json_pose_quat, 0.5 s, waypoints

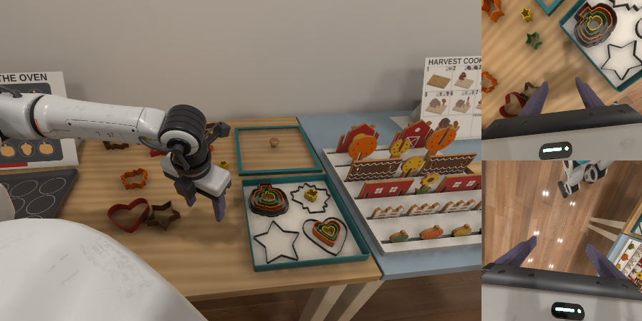R 300 -369 323, 0 0 -100, 56 83 0, 128. L 357 352 77, 17 13 -98, 21 -97 -9, 71. Base. Head 40 40. Camera 135 55 528, 58 49 -64, 65 -76 0
{"right": {"position": [0.300, -0.369, 0.323], "rotation": [0.001, 0.295, 0.956, 0.001], "gripper": 0.128}, "left": {"position": [0.357, 0.352, 0.077], "rotation": [0.056, -0.989, -0.100, -0.090], "gripper": 0.071}, "base": [0.000, 0.000, 0.000], "head": [0.701, 0.699]}

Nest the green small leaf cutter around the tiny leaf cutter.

{"right": {"position": [0.300, -0.370, 0.324], "rotation": [0.001, 0.295, 0.956, 0.000]}, "left": {"position": [0.199, 0.447, 0.077], "rotation": [0.018, -0.999, 0.047, -0.020]}}
